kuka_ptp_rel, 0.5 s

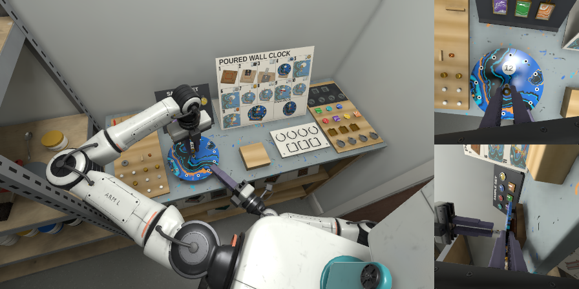R joints 48 0 -103 92 -56 -35 15, 336 309 42, 39 92 0, 0 0 -100, 6. L joints 94 86 -86 119 -86 97 -95, 355 402 96, 1 0 -100, 78 -62 0, 19. Torso joints 348. Base. Camera 23 207 744, 51 16 -85, 36 -93 4

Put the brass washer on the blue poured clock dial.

R: GRIP(0.0)
L: PTP_REL {A1 -3.05, A2 0.34, A3 -1.70, A4 0.49, A5 -2.47, A6 -4.06, A7 -0.06}
L: GRIP(0.0)
